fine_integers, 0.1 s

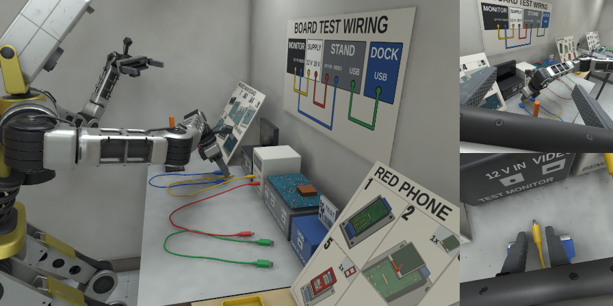R 596 -18 28, 44 -17 -88, -35 -94 0, 27. L 443 298 360, 34 -94 -7, -93 -33 -13, 110. Base. Camera 87 -961 480, 46 82 -34, 87 -49 0
59626,-1754,2773,29185,-5328,7277,2694,44326,29785,35957,14769,-11829,15100,11000,0,0,0

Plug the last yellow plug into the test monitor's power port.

59631,-1733,1623,29195,-5321,7277,2694,44332,29792,35952,14767,-11827,15101,11000,-3,0,0
